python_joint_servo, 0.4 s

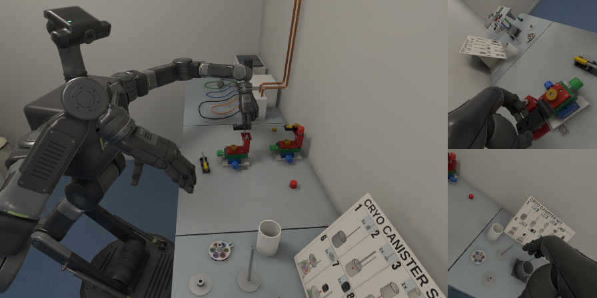R joints 92 67 -40 116 -90 105 -145, 382 -306 358, 0 0 -100, 98 20 0, 96, tips 15 -12 123, 21 106 124, 4 106 125, -13 107 122, -28 104 102. L joints 88 65 -80 85 115 -69 -62, 507 331 150, 14 3 -99, -26 97 0, 21, tips 15 -30 124, 24 -65 125, 7 -65 125, -10 -43 56, -22 -42 51. Torso joints 295. Base. Camera 578 -716 746, -13 81 -57, 99 17 2
right.servo_j([1.605, 1.172, -0.699, 2.031, -1.575, 1.830, -2.537])
right.gripper.move(0.096)
right.move_thumb(0.015, -0.012, 0.123)
right.move_index(0.021, 0.106, 0.124)
right.move_middle(0.004, 0.106, 0.125)
right.move_ring(-0.013, 0.107, 0.122)
right.move_little(-0.028, 0.104, 0.102)
left.servo_j([1.535, 1.134, -1.402, 1.485, 2.011, -1.207, -1.079])
left.gripper.move(0.021)
left.move_thumb(0.015, -0.030, 0.124)
left.move_index(0.024, -0.065, 0.125)
left.move_middle(0.007, -0.065, 0.125)
left.move_ring(-0.010, -0.043, 0.056)
left.move_little(-0.022, -0.042, 0.051)
torso.move(0.295)
base.move(0.000, 0.000, 0.000)

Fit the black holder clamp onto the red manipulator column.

left.servo_j([1.519, 1.123, -1.403, 1.461, 2.020, -1.212, -1.091])
left.gripper.move(0.006)
left.move_thumb(0.017, -0.049, 0.117)
left.move_index(0.022, -0.055, 0.122)
left.move_middle(0.006, -0.056, 0.121)
left.move_ring(-0.010, -0.044, 0.056)
left.move_little(-0.021, -0.041, 0.052)
